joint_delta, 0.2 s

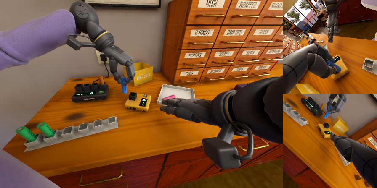R joints 80 19 -105 109 -144 51 -119, 404 37 66, 3 3 -100, 66 75 5, 26, tips 52 88 64, 26 130 85, 7 130 85. L joints 34 50 -27 107 81 -78 -36, 440 262 128, 1 0 -100, -35 94 0, 8, tips 17 -25 105, 26 -49 107, 7 -49 107. Torso joints 441. Camera 218 48 286, 69 43 -58, 53 -85 0

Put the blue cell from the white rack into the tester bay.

R500500500501500500500499t499500500i500500500m500500500 L525469483466451514542492t499477491i500516491m500509496
